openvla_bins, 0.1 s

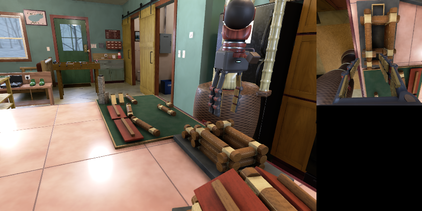R 219 7 613, -3 95 32, -93 9 -35, 66. Camera 331, 1 -95 -30

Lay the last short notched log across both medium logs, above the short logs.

120 119 142 127 125 127 74
